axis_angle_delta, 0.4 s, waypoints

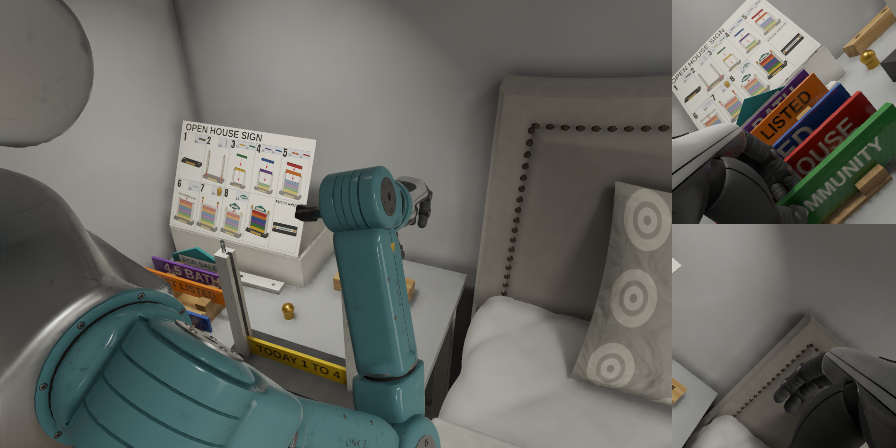R 476 -157 1181, 32 4 -95, 94 12 32, 49, tips 15 15 124, 24 78 125, 7 78 126. L 303 436 769, 32 8 -94, -92 -22 -33, 13, tips 15 -33 124, 24 -61 125, 7 -61 125. Base. Camera -51 -478 1613, 63 55 -55, 63 -78 -6

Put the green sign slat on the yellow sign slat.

right gripper: 4.9; index: 0.0 0.0 0.0; middle: 0.0 0.0 0.0
left position: 0.0 0.0 0.0; gripper: 0.2; thumb: 0.0 -0.4 0.0; index: 0.0 0.8 0.0; middle: 0.0 0.7 0.0
base: 0.0 0.0 0.0
